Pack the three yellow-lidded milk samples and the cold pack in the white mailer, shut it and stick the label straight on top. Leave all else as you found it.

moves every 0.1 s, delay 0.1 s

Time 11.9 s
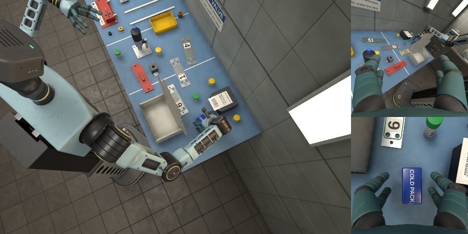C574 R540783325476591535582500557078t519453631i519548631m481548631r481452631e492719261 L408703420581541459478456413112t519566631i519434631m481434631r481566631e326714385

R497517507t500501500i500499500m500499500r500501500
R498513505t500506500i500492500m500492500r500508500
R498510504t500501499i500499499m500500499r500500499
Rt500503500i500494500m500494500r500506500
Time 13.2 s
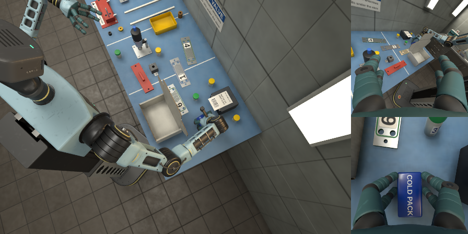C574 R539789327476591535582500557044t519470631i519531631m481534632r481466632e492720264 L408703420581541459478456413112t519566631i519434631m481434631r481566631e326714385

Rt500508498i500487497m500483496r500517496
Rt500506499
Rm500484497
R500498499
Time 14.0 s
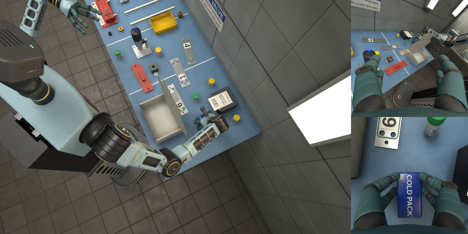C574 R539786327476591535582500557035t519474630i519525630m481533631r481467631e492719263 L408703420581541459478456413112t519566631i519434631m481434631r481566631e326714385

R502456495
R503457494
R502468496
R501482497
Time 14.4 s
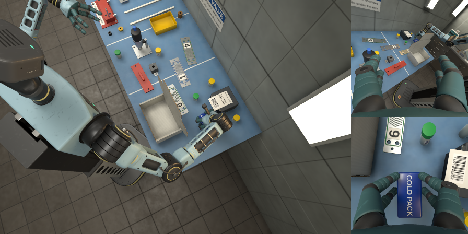C574 R540773326477591535582500557035t519474630i519525630m481533631r481467631e493717258 L408703420581541459478456413112t519566631i519434631m481434631r481566631e326714385

hold
hold
hold
R495495477 L507503498504494503500t500496500i500504500m500504500r500496500
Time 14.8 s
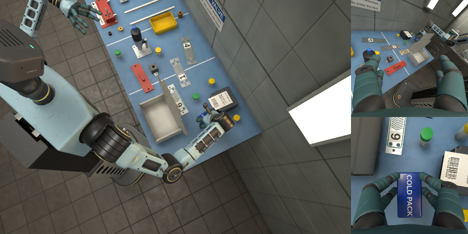C574 R540771326476591535582500557035t519474630i519525630m481533631r481467631e494717258 L408703420581541459478456413112t519566631i519434631m481434631r481566631e326714385

R490490455501501501500 L515506497508489506500t500493502i500511503m500511503r500489503
R486487437 L521508496511485509500t500496500i500504500m500504500r500496500
R485486430 L523508495512483510500t500491499i500509499m500509499r500491499
R484486429 L524509495512483511500t500495501i500508502m500508502r500492502
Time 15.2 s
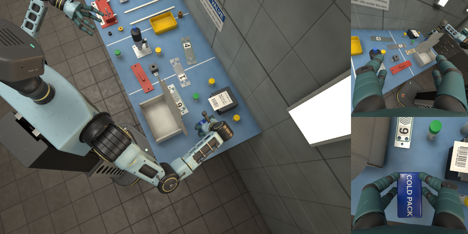C574 R536768310476590536583500556035t519474630i519525630m481533631r481467631e488715244 L414705419582552474494464407102t519559632i519441632m481441632r481559632e325714383

R482486431500500501500 L525510497511482511500t500498499i500501499m500501499r500499499
R473486435500501501500 L526511498510482512500t500496499i500502499m500502499r500498499
R463486441500503501500 L527510498509483513500t500492499i500506498m500506498r500494498
R450488453500505501500 L527510498508483514500t500490500i500509499m500509499r500491499
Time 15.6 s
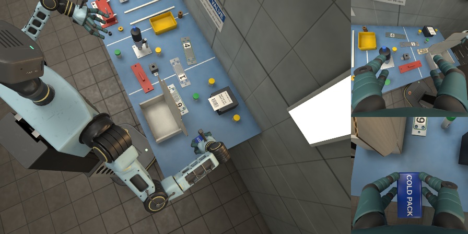C574 R529764289476590537584500555035t519474630i519525630m481533631r481467631e475712230 L423709419577564496516476404089t519552631i519447631m481447631r481553631e324711385

R439490466499507501500 L527510497507483514500t500491500i500511500m500511500r500489500
R432492483499508500500 L527511498506482515500t500495500i500505500m500505500r500495500
R429494498499509500500 L527511498504482515500t500491500i500510500m500510500r500490500
R431496515499509500500 L528511499503482516500t500495500i500507500m500507500r500493500
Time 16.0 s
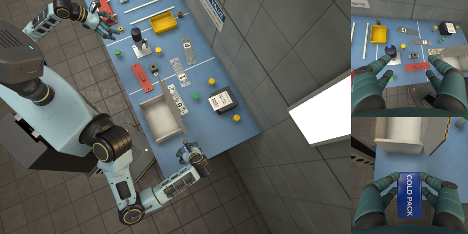C574 R509761281480590538588499548035t519474630i519525630m481533631r481467631e453710223 L432713418564576514537487408070t519543631i519456631m481456631r481544631e331707396

R437497531499508501500 L529511499501483516500t500487499i500520498m500520498r500480498
R448499546e470507509 L530511499500483517500t500495500i500505500m500505500r500495500
R459500557500503501500 L531511499498484516500t500495500i500505500m500505500r500495500
R470501565m500485497 L528509498498486514500t500495500i500503500m500503500r500497500
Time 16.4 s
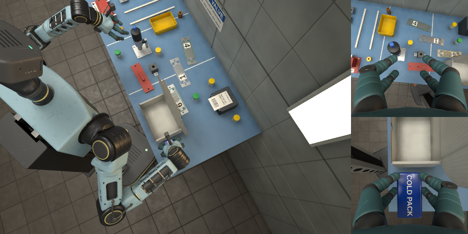C574 R491761293482591538591500541035t519474630i519525630m481533631r481467631e441711225 L440718419545586525555495417050t519534631i519468631m481468631r481532631e350709403

R476502569500500500500 L523507498498489511500t500495500i500504500m500504500r500496500
R479502571 L514504498499493507500t500498500i500504500m500504500r500496500
R479501569 Lt500489498i500518496m500518496r500482496
R482500561501499500500t500504499 Lt500495499i500508499m500508499r500492499
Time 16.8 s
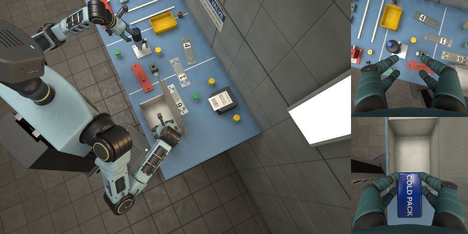C574 R485762316482591538591501541035t519474630i519525630m481533631r481467631e449720234 L447720418533590527564500423037t519528631i519474631m481474631r481526631e362709404

R485500550 Lt500501501i500498501m500498501r500502501
R490500532 Lt500505501
R494500517 Li500493501m500493501r500507501
R498499506 Lt500501500
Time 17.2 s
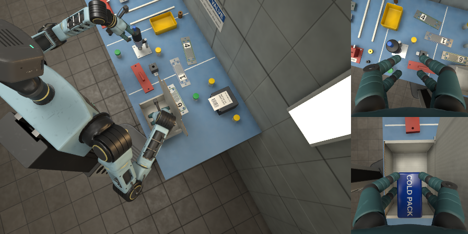C574 R481762328482591538591501542035t519474630i519525630m481533631r481467631e453725242 L446720418533590527564500423038t519528631i519474631m481474631r481526631e362709404

hold
hold
hold
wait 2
L498499499
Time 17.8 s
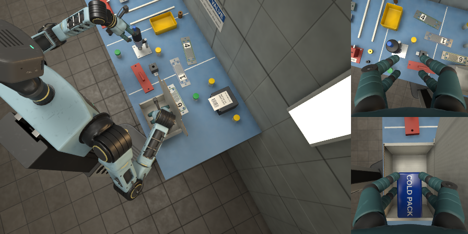C574 R481762329482591538591500542035t519474630i519525630m481533631r481467631e453726243 L446720418533590527564500423040t519528631i519472631m481472631r481528631e362709404

hold
hold
hold
hold
R499515499
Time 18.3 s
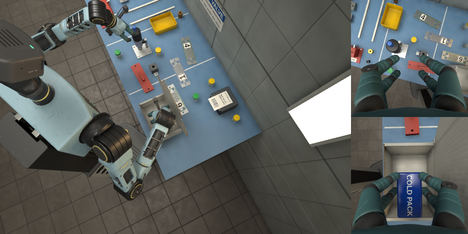C574 R481762329482591538591500542035t519474630i519525630m481533631r481467631e453726243 L446720418533590527564500423040t519528631i519472631m481472631r481528631e362709404

R499530499
R499543499
R499546499
R499545498r500516497
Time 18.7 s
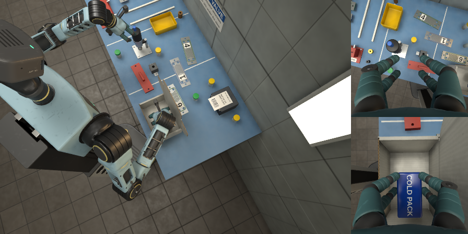C574 R481773329482591538591501542035t519474630i519525630m481533631r481467631e452726242 L446720418533590527564500423040t519528631i519472631m481472631r481528631e362709404

R499541498e492502505
R498533498e493502505
R499525499
R499517499
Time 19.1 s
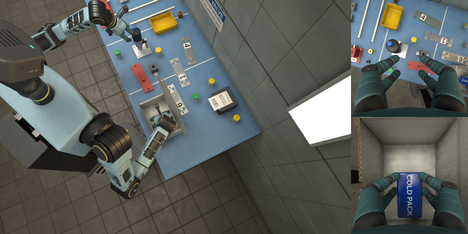C574 R481785329482590538591501542035t519474630i519525630m481533631r481467631e450726244 L446720418533590527564500423040t519528631i519472631m481472631r481528631e362709404

R500512499
hold
R499503499t500503499i500494499m500488498r500512498
Rt500501500i500498500m500496500r500504500
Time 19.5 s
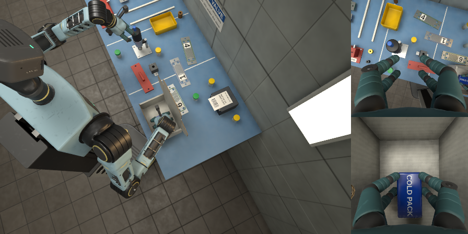C574 R481788329482591538591500542035t519474630i519525630m481533631r481467631e450726244 L446720418533590527564500423040t519528631i519472631m481472631r481528631e362709404

Rt500499500i500501500m500501500r500499500
Rt500497500i500503500m500503500r500497500
Rt500494500i500506500m500505500r500495500
Rt500489501i500512501m500509500r500491500
Rt500490501i500511501m500506500r500494500
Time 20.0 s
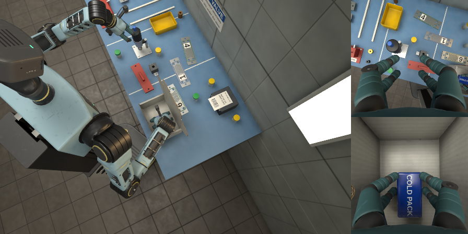C574 R481788329482591538591500542043t519470630i519529630m481537631r481463631e449726244 L446720418533590527564500423040t519528631i519472631m481472631r481528631e362709404

Rm500502500r500499500
Rm500499500
Ri500502500
hold
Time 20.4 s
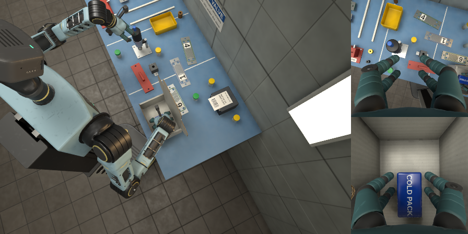C574 R481788329482591538591500542061t519461631i519539631m481540631r481460631e450726244 L446720418533590527564500423040t519528631i519472631m481472631r481528631e362709404

Ri500501500
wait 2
R500481500
R500462500
R500446499
R500442497500501500500t500501500i500499500m500499500r500501500
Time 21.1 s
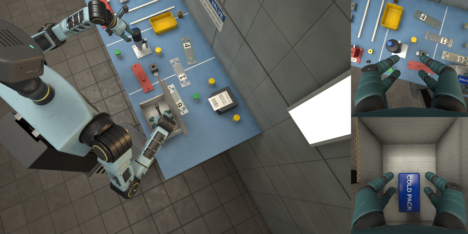C574 R481779329482591538591500542062t519461631i519539631m481540631r481460631e450726243 L446720418533590527564500423040t519528631i519472631m481472631r481528631e362709404

R502445486501504500500t500505500i500493500m500493500r500507500
R506453473502507501500t500504500i500496500m500495500r500504500
R511469455504511501500i500496500r500504500
R515484441505515502500t500507500i500490499m500491499r500509499
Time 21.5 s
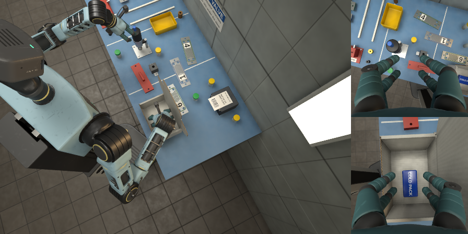C574 R483764322484590541593500536054t519465631i519535631m481536631r481464631e448722237 L446720418533590527564500423040t519528631i519472631m481472631r481528631e362709404

R518496432505518502500t500502500i500498500m500497500r500503500e452465467
R521501429505519501500t500506499i500492499m500491499r500508499e451466475
R527503431505520501500t500501500i500498500m500498500r500502500
R534504435504521500500t500505500i500492499m500492499r500508499e469484496
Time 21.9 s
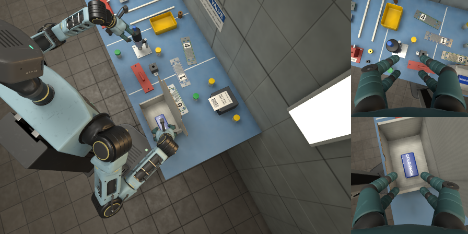C574 R489763301491586550599500517041t519470630i519528630m481529631r481471631e433711228 L446720418533590527564500423040t519528631i519472631m481472631r481528631e362709404

R545504443504522500500t500501500i500498500m500498500r500502500e486497503
R553505453503521499500t500506500i500492499m500492499r500509499e502507507
R562506465502520499500t500500501i500503501m500502501r500498501
R567507476501520499500
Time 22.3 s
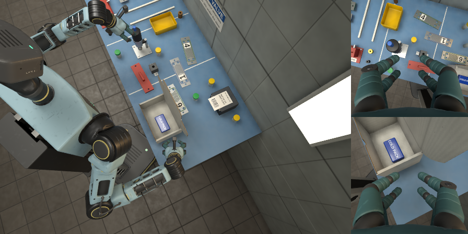C574 R505764285503584554600501494033t519474631i519523630m481524630r481476630e432712229 L446720418533590527564500423040t519528631i519472631m481472631r481528631e362709404

R571507486500519499500t500498500
R572506495499519499500
R572505504499519499500r500499500
R571505511499519499500
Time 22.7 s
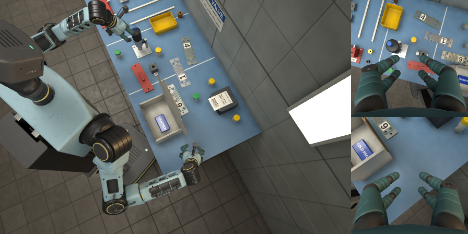C574 R527767282513584552597501474039t519472631i519528631m481527631r481472631e447718232 L446720418533590527564500423040t519528631i519472631m481472631r481528631e362709404

R568505520500520499500
R565504528500521499500
R561503537500521499500
R556503544499521499500
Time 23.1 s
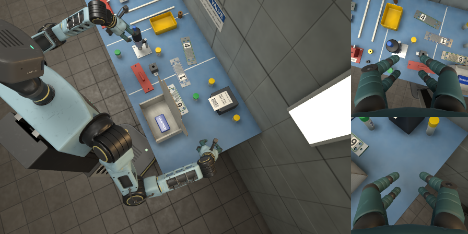C574 R549769290524584548589501454039t519472631i519528631m481528631r481472631e463723240 L446720418533590528564500423040t519528631i519472631m481472631r481528631e362709404

R551502551500521498500
R547501555500520498500 L498500500499500500500
R545501558500520498500
R543501557500519499500
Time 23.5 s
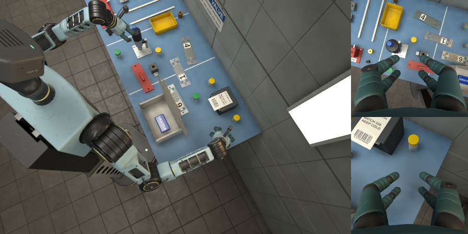C574 R566770306534584542577501436039t519472631i519528631m481528631r481472631e476726254 L446720418533591527564500423040t519528631i519472631m481472631r481528631e362709404

R537500551500517499500 L499500499500500500500
R529499542500514499500
R518499527500509498500
L498499499
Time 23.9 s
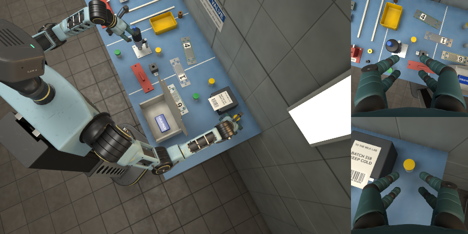C574 R577770320540584535565500424039t519472631i519528631m481528631r481472631e485725268 L447720418533591527564500423040t519528631i519472631m481472631r481528631e362709404

hold
hold
hold
hold
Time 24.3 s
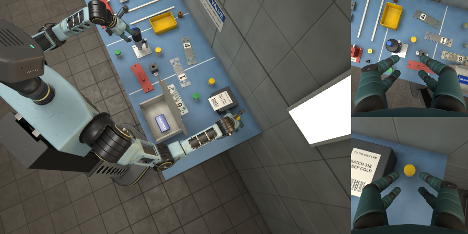C574 R578770321542584535564500423039t519472631i519528631m481528631r481472631e485725270 L446720418533591527564500423040t519528631i519472631m481472631r481528631e362709404

R505509504
R509519508
R513526511
R512527511
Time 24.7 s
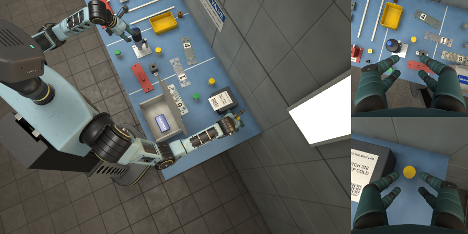C574 R580775324542584535564500423039t519472631i519528631m481528631r481472631e487724273 L446720418533591527564500423040t519528631i519472631m481472631r481528631e362709404

R511523509
R509519508
R507516507
R506514506
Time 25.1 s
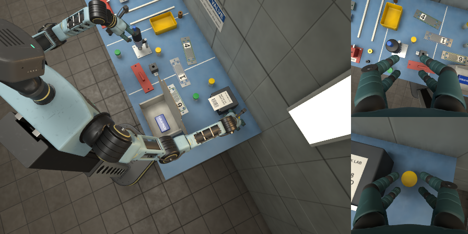C574 R584782327542584535564500423039t519472631i519528631m481528631r481472631e492721278 L446720418533591527564500423040t519528631i519472631m481472631r481528631e362709404

R504509504
hold
hold
Rt500505500i500495500m500494500r500506500
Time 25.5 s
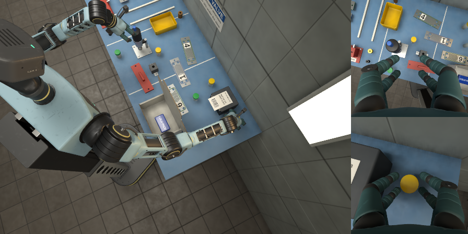C574 R586785328542584535564500423039t519472631i519528631m481528631r481472631e493719280 L446720418533591527564500423040t519528631i519472631m481472631r481528631e362709404

R498499499
Ri500495500
Rt500505500i500495500m500494500r500506500
Ri500495500m500494500r500506500
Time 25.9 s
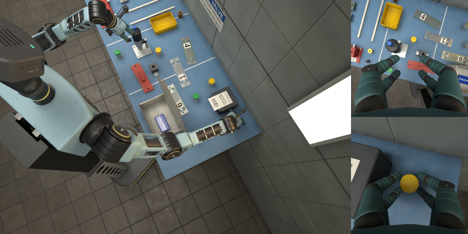C574 R585785328542584535564500423028t519478631i519522631m481521631r481478631e493719280 L446720418533591527564500423040t519528631i519472631m481472631r481528631e362709404

Rt500504500i500495500m500494500r500506500
Rt500504500i500495500m500494500r500506500
Rt500504500i500495500m500494500r500506500
Rt500501500i500497499m500497499r500503499
Rt500502499i500495498m500494498r500505498
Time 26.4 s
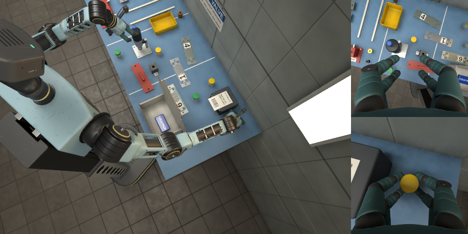C574 R585785328542584535564500423020t519482631i519518632m481516632r481484632e493720280 L446720418533591527564500423040t519528631i519472631m481472631r481528631e362709404

R499498500
R499493500m500495498r500505498
R499485499
R497473497t500503499m500498499
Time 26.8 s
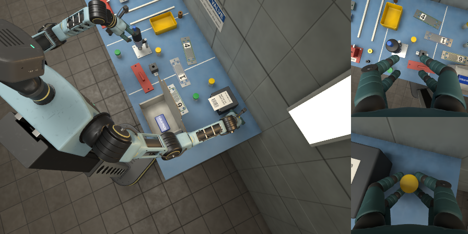C574 R585784328542584535564500423020t519481631i519517631m481514631r481486631e493720280 L446720418533591527564500423040t519528631i519472631m481472631r481528631e362709404

R495463496r500502499
R493457495
R493457495
R494468496
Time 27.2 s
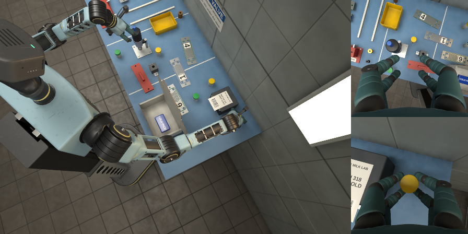C574 R584773327542584535564499423020t519482631i519518631m481514631r481486630e491722276 L446720418533591527564500423040t519528631i519472631m481472631r481528631e362709404

hold
hold
hold
hold
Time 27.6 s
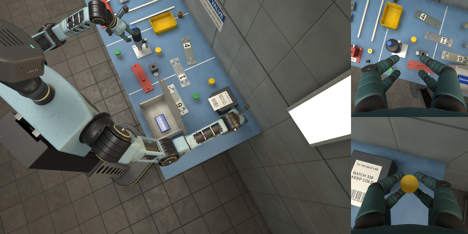C574 R583767326542584535564500423020t519482631i519518631m481514631r481486630e490722275 L446720418533591527564500423040t519528631i519472631m481472631r481528631e362709404

hold
hold
hold
R498498500
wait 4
B501501495
B502503485
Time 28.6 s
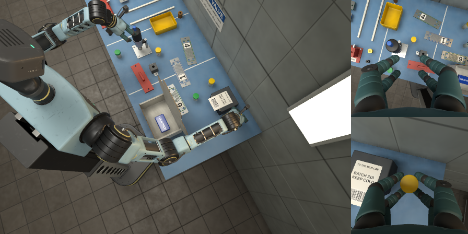C574 R583767326542584535564500423020t519482631i519518631m481514631r481486630e490722274 L446720418533591527564500423040t519528631i519472631m481472631r481528631e362709405

B504506473
Ri500495498r500501500 B505508462
B507510452
B508511443
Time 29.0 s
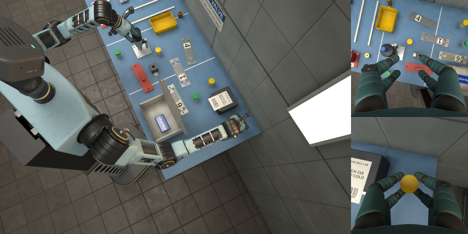C574 R584767313545584531557500418019t519482631i519517631m481514631r481486630e486722268 L456720416535591524557500418040t519528631i519472631m481472631r481528631e372709411

B509513435
B510514429
B512515423
B512516420
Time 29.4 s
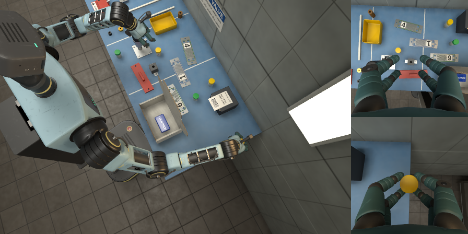C574 R581767283550584522541500409019t519482631i519517630m481513631r481486631e476722258 L475720409539591517540500408040t519528631i519472631m481472631r481528631e394709420

B512517418
B512517417
B512516418
B512515421
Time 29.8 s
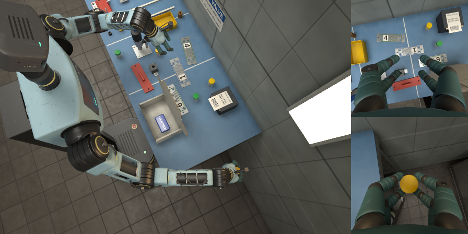C574 R570767248554584509518500402019t519482631i519517630m481513631r481486631e462722248 L497720396542591507517500401040t519528631i519472631m481472631r481528631e421709426

B511514426
B510514432
B509512439
B507511448
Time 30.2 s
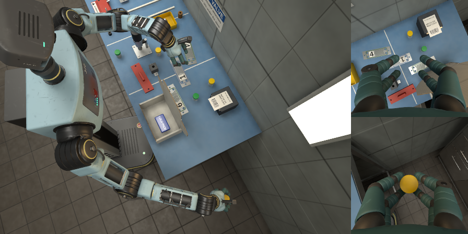C574 R554767219554584498497500400019t519482631i519517630m481513631r481486631e449722243 L514720379542591498496500400040t519528631i519472631m481472631r481528631e444709425

B506509457
B504507468
B503504478
B501502490
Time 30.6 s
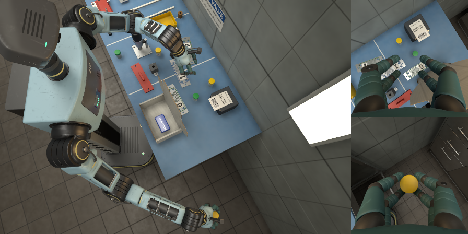C574 R543767206554584492485500401019t519482631i519517630m481513631r481486631e442722241 L521720369542591494485500401040t519528631i519472631m481472631r481528631e456709423

hold
hold
hold
hold
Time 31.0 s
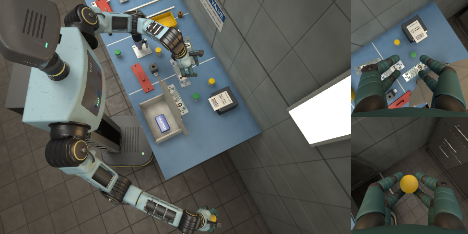C574 R542767205554584491484500401019t519482631i519517630m481513631r481486631e442722241 L522720368542591493484500401040t519528631i519472631m481472631r481528631e456709423

hold
R490496516500492500500 L491508509500492499500
R481493530500485500500 L483517518500485497500
R473491543500478500500 L475524526500478496500
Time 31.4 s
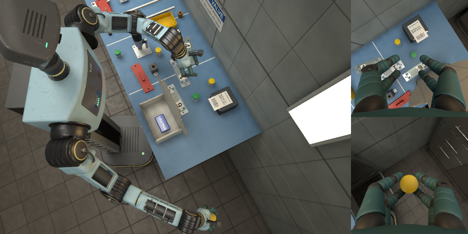C574 R540766208554584494490499400019t519482631i519517630m481513631r481486631e439723241 L520722370543590496490500400040t519528631i519472631m481472631r481528631e453710424

R470490548500476500500 L472526529500476495500
R470490549500475500500 L472527529500475496500
R471491549501474500500 L473528529501475496500
R472491548501474500500 L474528528501475496500
